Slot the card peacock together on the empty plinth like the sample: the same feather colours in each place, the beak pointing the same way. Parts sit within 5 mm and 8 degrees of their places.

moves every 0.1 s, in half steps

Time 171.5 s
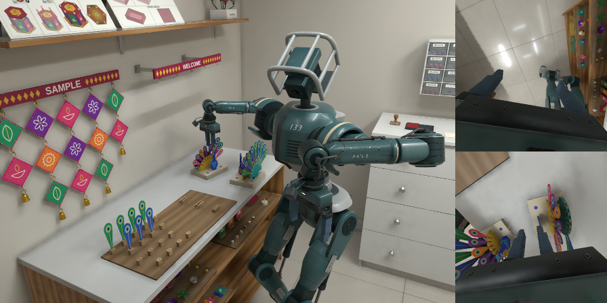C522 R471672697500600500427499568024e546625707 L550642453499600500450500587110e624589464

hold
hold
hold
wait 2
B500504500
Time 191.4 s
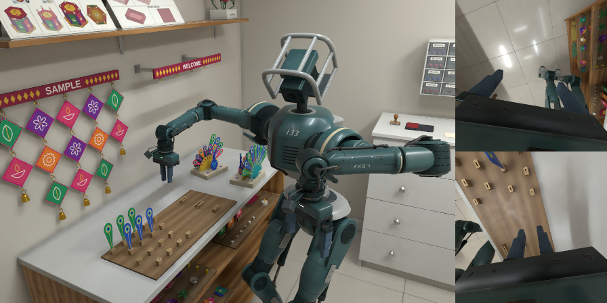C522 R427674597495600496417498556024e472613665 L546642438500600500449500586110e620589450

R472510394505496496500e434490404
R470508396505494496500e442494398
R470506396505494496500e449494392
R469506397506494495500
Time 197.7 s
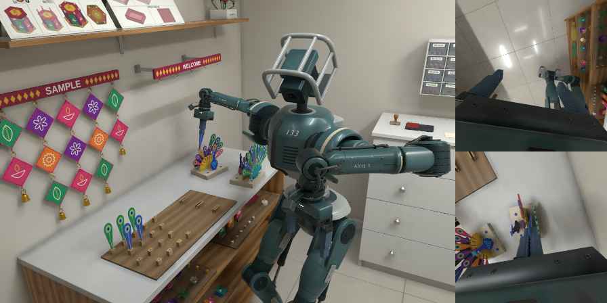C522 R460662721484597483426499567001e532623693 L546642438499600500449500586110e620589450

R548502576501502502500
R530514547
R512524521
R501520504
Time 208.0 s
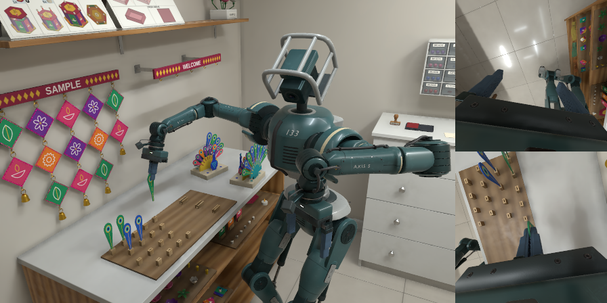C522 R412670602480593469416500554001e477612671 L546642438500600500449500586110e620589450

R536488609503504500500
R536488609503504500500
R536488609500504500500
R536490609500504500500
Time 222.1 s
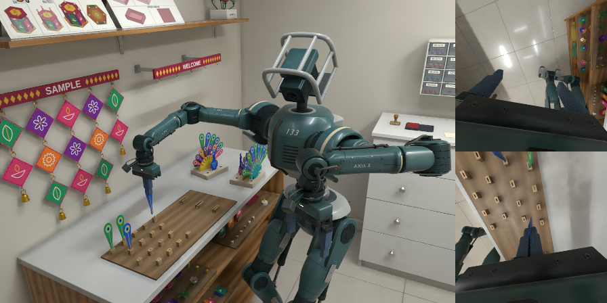C522 R414673575499600500415499552001e457608637 L546642438499600500449500586110e620589450

R524484614505504496500
R524486614505504496500
R524488614503504497500
R524490614503504497500
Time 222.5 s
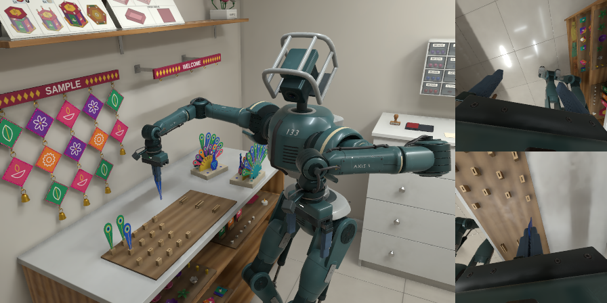C522 R419670599501600502416499554001e466608657 L546642438499600500449500586110e620589450

R524490614505504496500
R524492614505504496500
R524492614505504496500
R524492614503504497500
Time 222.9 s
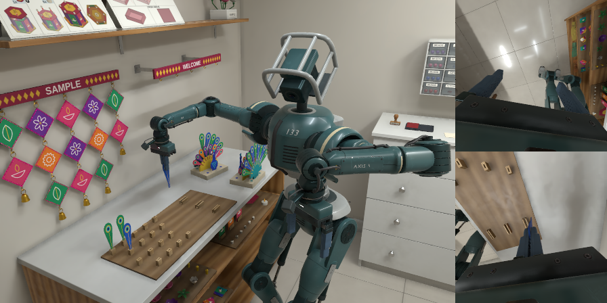C522 R424669623503600505418500557001e478612672 L546642438499600500449500586110e620589450

R524492614503504497500
R524492614505504496500
R524494614505504496500e563526537
R524494614505504496500e562530532
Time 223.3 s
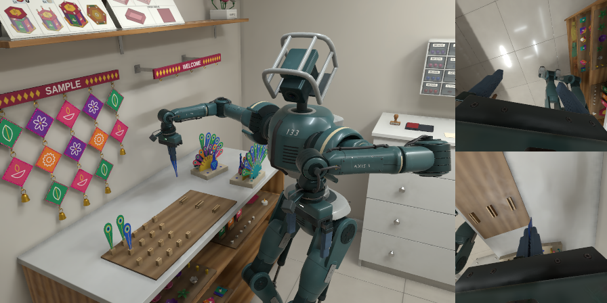C522 R429667647505600507419500559001e492616682 L546642438499600500449500586110e620589450

R527494614505504496500
R529492613505504496500
R530492614506506498500
R530492611506506498500
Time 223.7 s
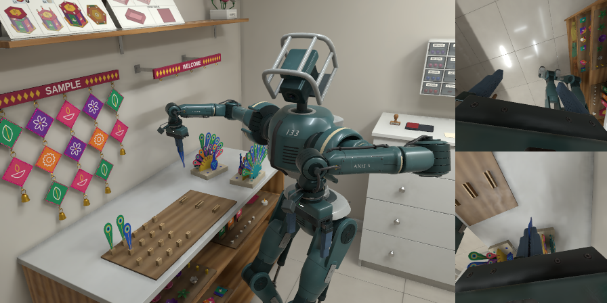C522 R435666668508599509421501561001e503621688 L546642438499600500449500586110e620589450

R532492613505504496500
R533492612505504496500e542484515
R536490612505506496500e538472513
R538488611506506498500e532472511
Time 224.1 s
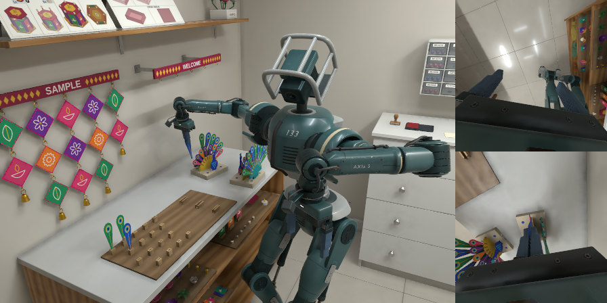C522 R443664695511599512424501565001e512619691 L546642438500600500449500586110e620589450

R536488602506506498500e529476507
R534494591505504496500e522480505
R527508563503504497500e515490503
R518522535e511502501
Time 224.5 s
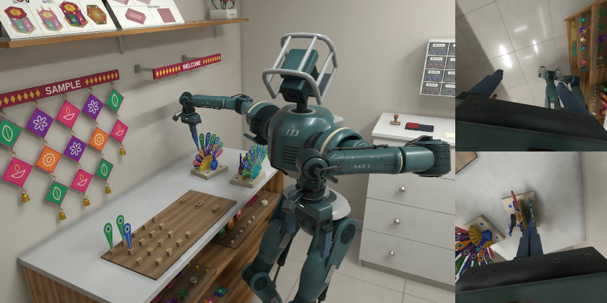C522 R449663712513598514426500567001e517616692 L546642438499600500449500586110e620589450

R508518514e507500502
Re503500500
R500500500
hold
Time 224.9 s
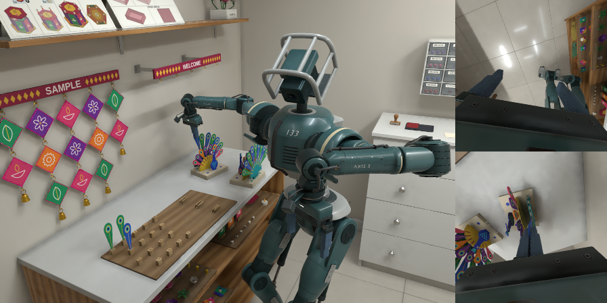C522 R451666715513598514426500568001e518616692 L546642438499600500449500586110e620589450

R499500498502500499500
hold
hold
hold
hold
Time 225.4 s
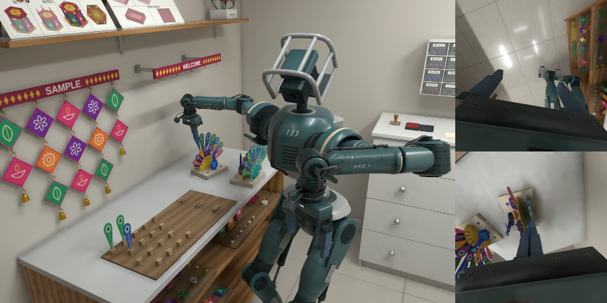C522 R451666715514598515426500568001e517616692 L546642438499600500449500586110e620589450

R497502497503502500500
R495504497506502498500
R493506495507502497500
R497508497
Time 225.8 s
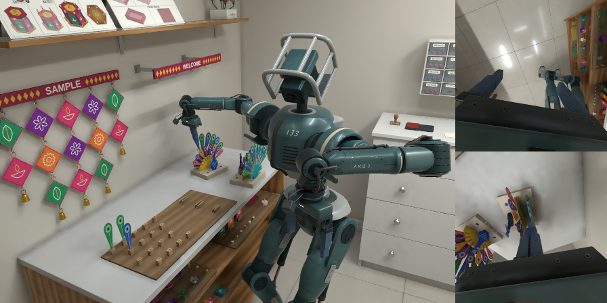C522 R450667714515597518427498569001e516615692 L546642438500600500449500586110e620589450

R500510500502502499500
R503510503
R501512502
R503512500
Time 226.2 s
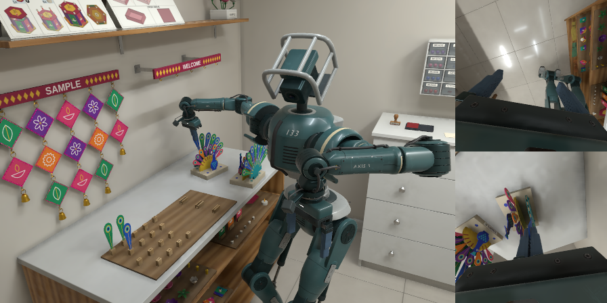C522 R450669715516597519428498569001e516615692 L546642438500600500449500586110e620589450

R504512502
R503510503
R503510503
R503512503
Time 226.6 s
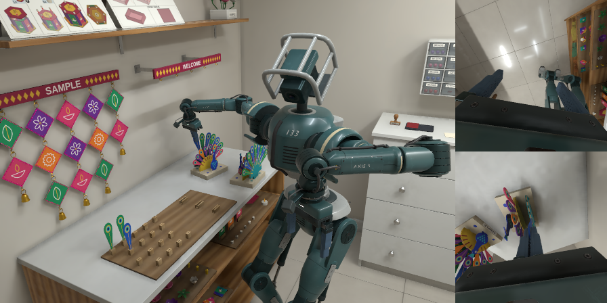C522 R451671715516597519428498569001e517616692 L546642438499600500449500586110e620589450

R503512503
R501508502
R501506502500500500523
hold
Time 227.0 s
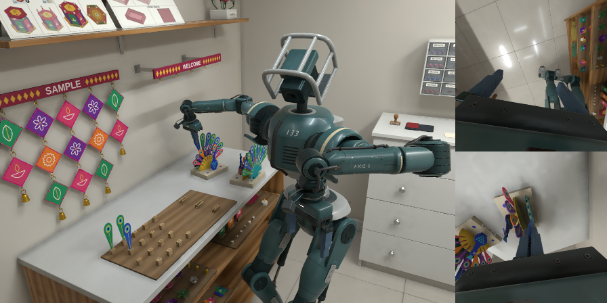C522 R451673716516597519428498569007e517616692 L546642438499600500449500586110e620589450

hold
hold
hold
hold
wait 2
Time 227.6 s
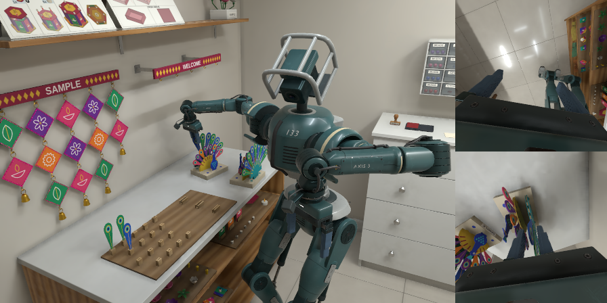C522 R451673716516597519428498569024e517616692 L546642438499600500449500586110e620589450

R494478492
R483458483
R466454463498500501500
R456462445497500503500e467502493
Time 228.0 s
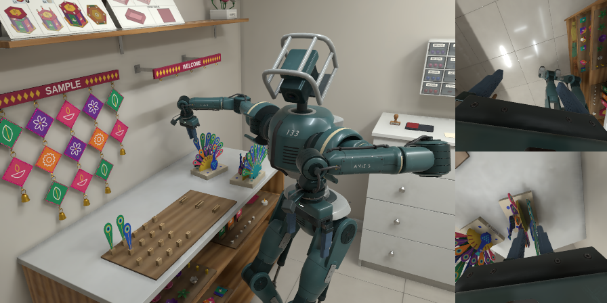C522 R446666710515597518428499569024e514615691 L546642438499600500449500586110e620589450

R475474428492500506500e489508496
R507484420488500510500
R537492419486500511500e560498514
R548496416486500511500
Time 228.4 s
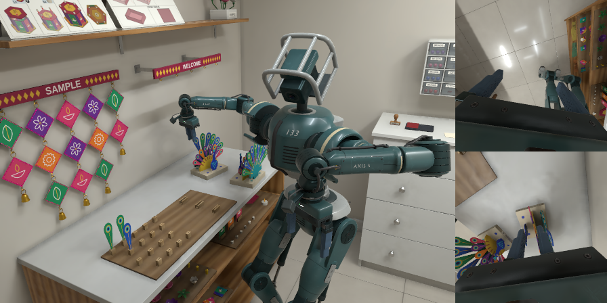C522 R449662694508599510428499569024e518616692 L546642438500600500449500586110e620589450

R533494404486500511500
R507490397488500510500
R485490394489500506500
R472488394493500503500
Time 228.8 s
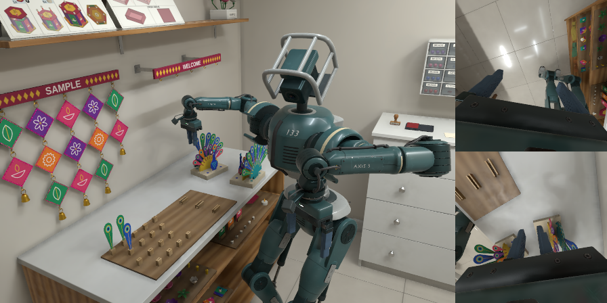C522 R449660673502600502428500569024e521616692 L546642438500600500449500586110e620589450

R464488401494500502500e439504488
R462488408497500503500
R467492429497500503500
R476494450
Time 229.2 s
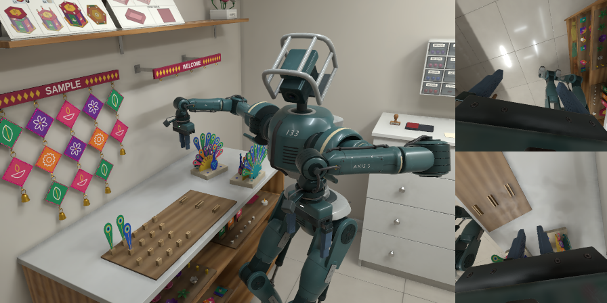C522 R442658655500600500428500569024e509616690 L546642438500600500449500586110e620589450

R487496474
hold
hold
hold
B502502505
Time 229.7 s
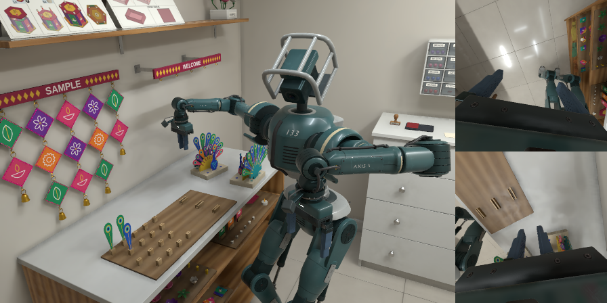C522 R441657653500600500428500569024e506615689 L546642438499600500449500586110e620589450

B506509519
B512517538
B515523551
B516524552
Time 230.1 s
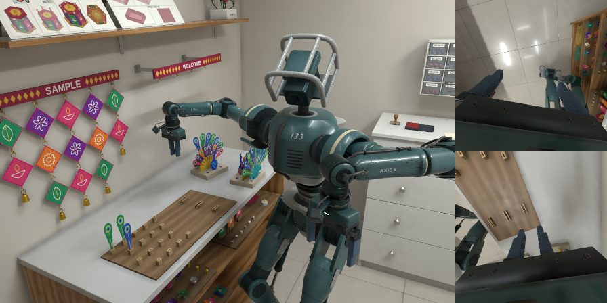C522 R432657629500600500420500561024e496615675 L561642427500600500440500580110e631589448

B513520543
B508511525
B506501514
B512493520
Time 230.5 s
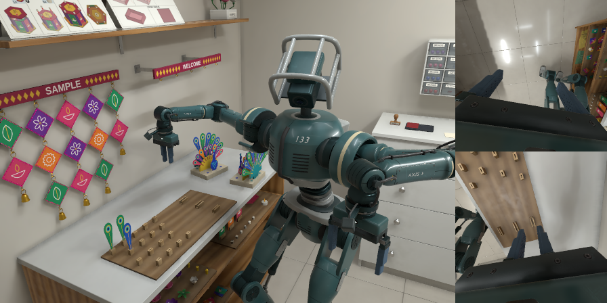C522 R427657613500600500416500555024e486615661 L571642422499600500434500575110e641589447

B522487537
B530485550
B532485552
B526488541
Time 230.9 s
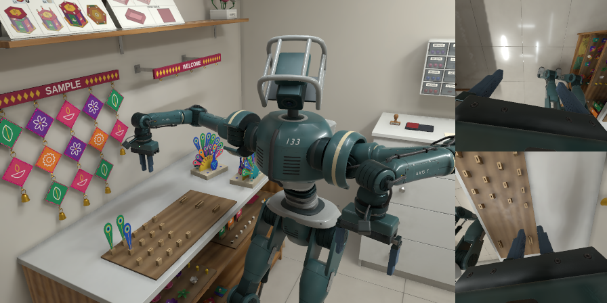C522 R408658590500600500409500543024e462615647 L576642419500600500424500565110e643589454

B514493522
hold
hold
hold
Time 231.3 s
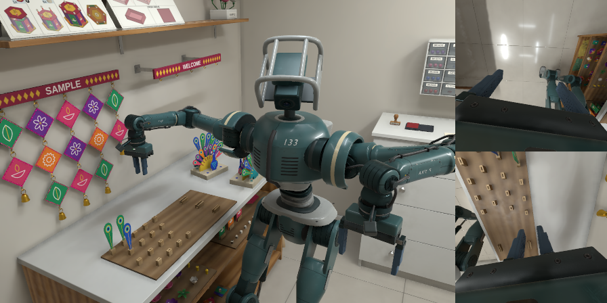C522 R405657586500600500409500541024e454615641 L577642419499600500423500564110e643589456

hold
hold
hold
R491508476497502503500
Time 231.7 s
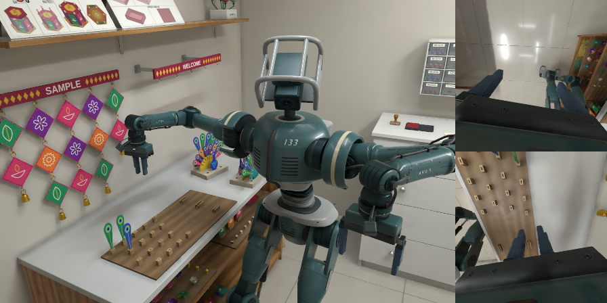C522 R405657585500600500409500541024e455615641 L577642419500600500423500564110e643589456

R482516448493504503500
R470526421491504505500
R465532408489506506500
R462536398488506507500
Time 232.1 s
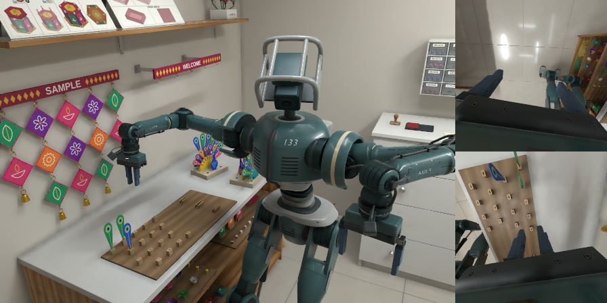C522 R399663568496600493410500544024e447615634 L577642419500600500423500564110e643589456

R460536396488506507500
R463538399488506507500
R466542407489506506500
R477544436492504506500
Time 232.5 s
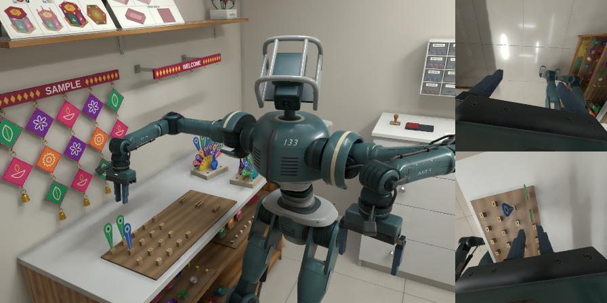C522 R392671548492599486412499548024e437615622 L577642419500600500423500564110e643589456

R488542466
R496526488
hold
hold
hold
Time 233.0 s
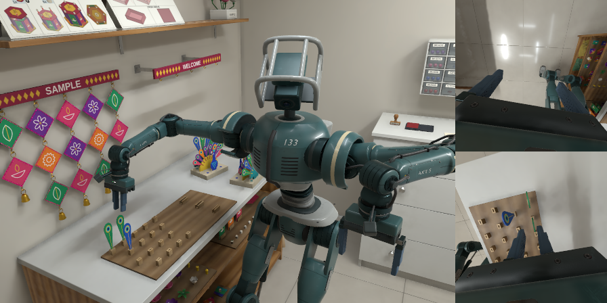C522 R391676546490598485412499548024e435616618 L577642419500600500423500564110e643589456

hold
hold
R498522504499500498500
R496544508497502497500
R498554510
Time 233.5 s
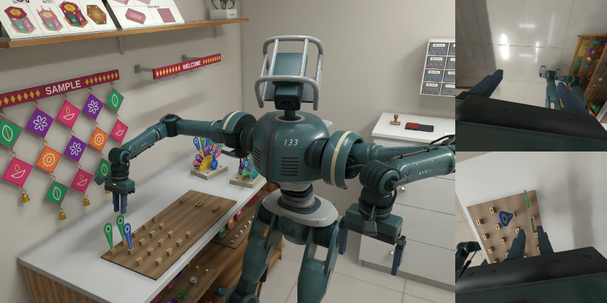C522 R390680546491598484413500548024e435617619 L577642419500600500423500564110e643589456

R500548503
R500534500
R500522500
R500512500
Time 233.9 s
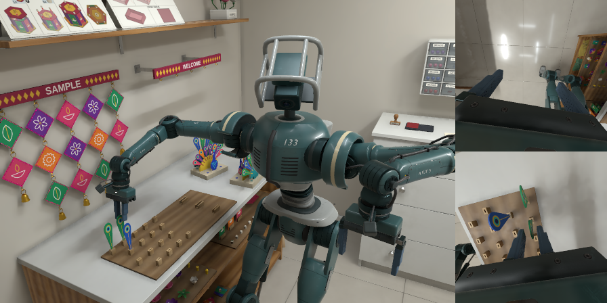C522 R390688547491598484413500549024e435618618 L577642419500600500423500564110e643589456

hold
hold
R500500500500500500476
hold
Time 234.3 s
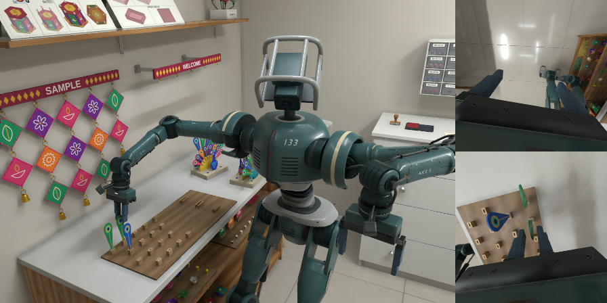C522 R390689547491598484413500549019e435618618 L577642419500600500423500564110e643589456

hold
hold
hold
hold
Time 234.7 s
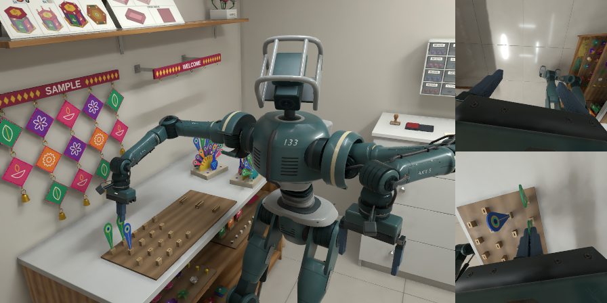C522 R390689547491598484413500549001e435618618 L577642419500600500423500564110e643589456

hold
hold
R500476500
R501452502
R506438513
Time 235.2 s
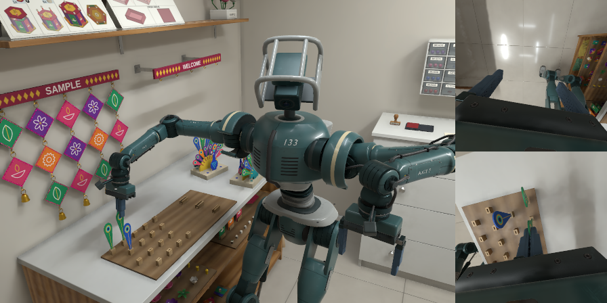C522 R391682547491598484413500549001e435618619 L577642419500600500423500564110e643589456

R511440532503502497500
R521454565506502495500
R530470591509504495500
R535480608511504494500e553492570
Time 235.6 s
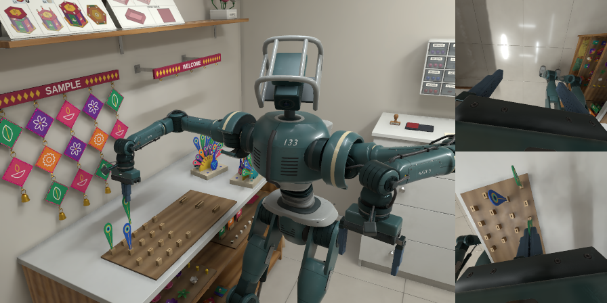C522 R394674559493599488414500550001e441615628 L577642419500600500423500564110e643589456

R536484612509504492500e558496566
R536488612509504492500e563500562 Le502502499
R536488612509504492500
R536490612509504492500
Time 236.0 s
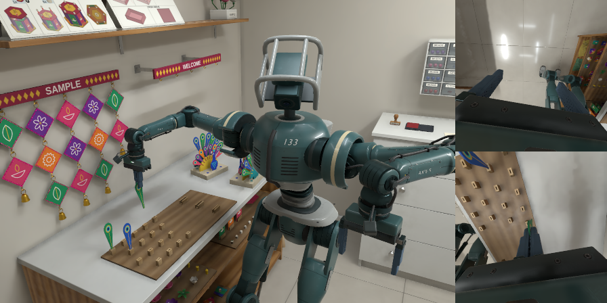C522 R403671586498600495415501553001e455614641 L577642419500600500423500564110e643590455

R536492612511504494500
R535492611511504494500e565496540
R535492611509504492500e567498536
R534494613509506492500e565494530
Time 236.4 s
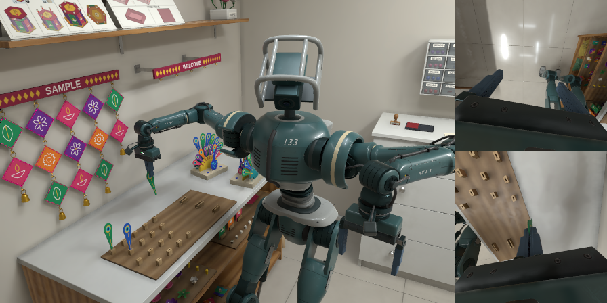C522 R410670609503600502417502556001e469613650 L577642419500600500423500564110e643590455

R534494613509506492500e565492527
R535494611509504495500e564492523
R535496611509504495500e561488518
R536496612509504492500e558488515
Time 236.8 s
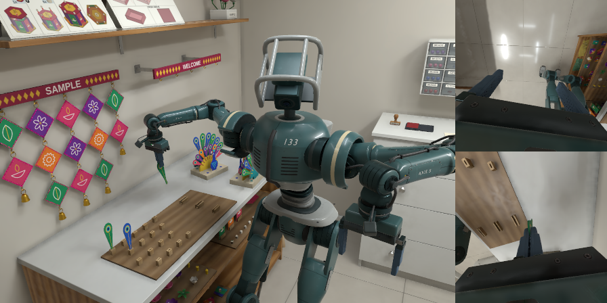C522 R418669633507599508419501559001e483611655 L577642419500600500423500564110e643590455

R536494612509504492500e546488509
R535494611509504492500e547486508
R536496612511504494500e539484504
R536494612511504494500e534490504
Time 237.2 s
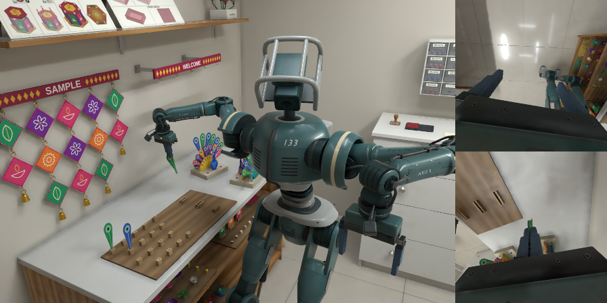C522 R425668656512598514421501561001e492609657 L577642419500600500423500564110e643590455

R536494612511506494500
R536494612509506492500
R536494612511504491500
R535492611512504493500e507490499
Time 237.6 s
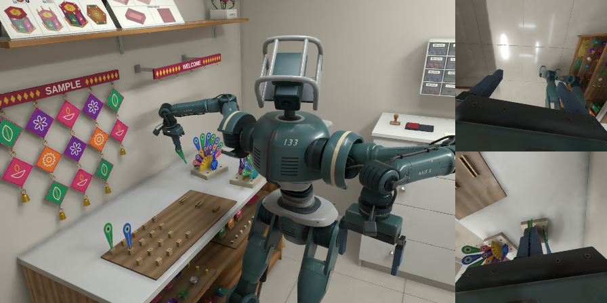C522 R433667680519596520423501564001e497606657 L577642419500600500423500564110e643590455

R536492609512506493500e503500500
R537492606512506493500
R535496598512506493500
R526508571509504495500
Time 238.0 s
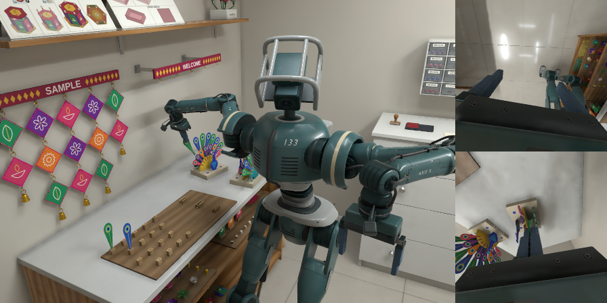C522 R440666701524593527426500568001e497605657 L577642419500600500423500564110e643590455

R518518542505502496500
R509516518
R502506506
R500500500
hold
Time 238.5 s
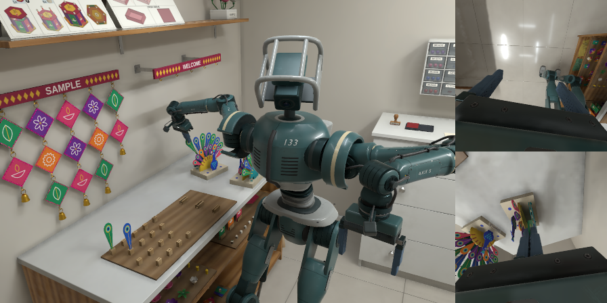C522 R442668705526593528426500568001e496606657 L577642419500600500423500564110e643590455

hold
R500500500
R501502504
R503504507500502503500
R503506507
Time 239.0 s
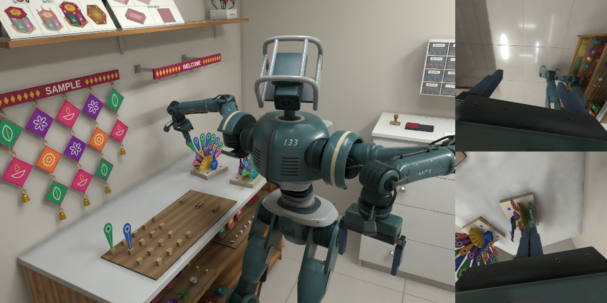C522 R442668706525593528427499568001e496606657 L577642419500600500423500564110e643590455

R503508507
R502508506
R503508503
R504508502
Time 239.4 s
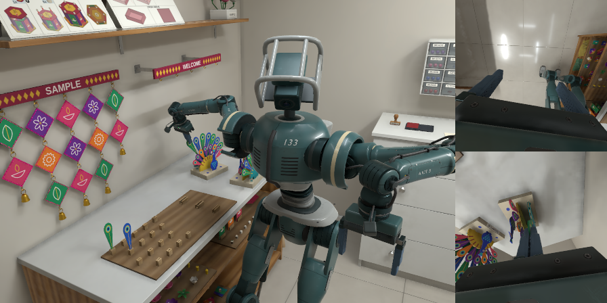C522 R443670707525593528427499568001e496607657 L577642419500600500423500564110e643590455

R505510503
R504510505
R504508505
R504508505
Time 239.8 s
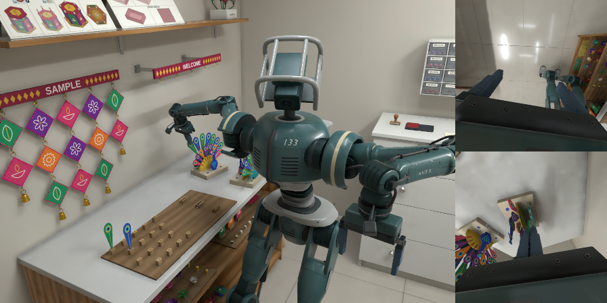C522 R444672708525593528427499568001e496608658 L577642419500600500423500564110e643590455

R504508505
R504510505
R504510505
R503508503
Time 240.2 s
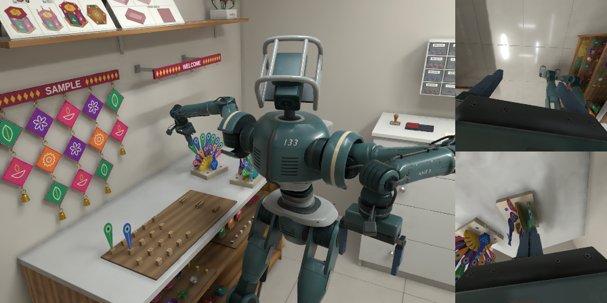C522 R445674709525593528427499568001e496609658 L577642419500600500423500564110e643590455

R503506503
R501504502500500500523
hold
hold
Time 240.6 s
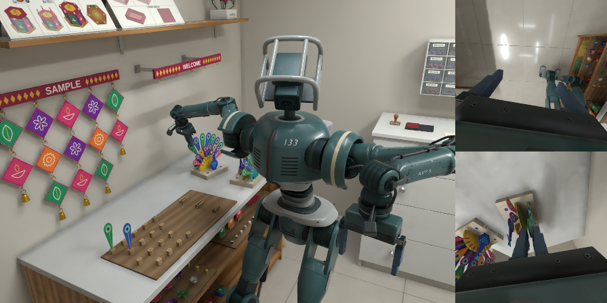C522 R445675709525593528427499568017e496609658 L577642419500600500423500564110e643590455

hold
hold
hold
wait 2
R490480488e500498500
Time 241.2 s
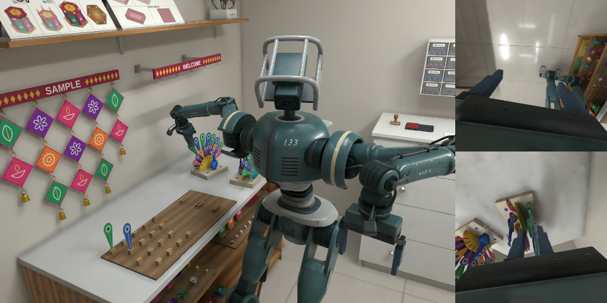C522 R445675709525593528427499568024e496609658 L577642419500600500423500564110e643590455

R475462472
R457462447496498501500
R442474424491496505500
R437486409491496508500e483498498
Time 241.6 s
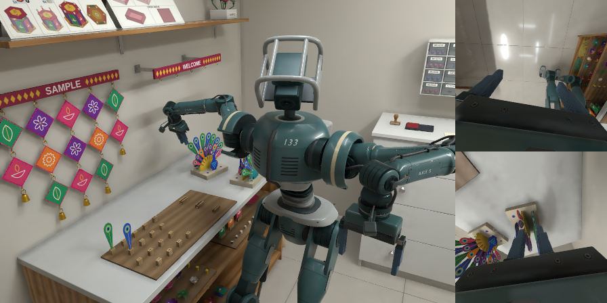C522 R435668697522594525426500567024e494606657 L577642419500600500423500564110e643590455

R440494402491496508500e483504498
R446500397488496507500e486510498
R452502395488494507500e486506498
R458502393491494508500e489508499
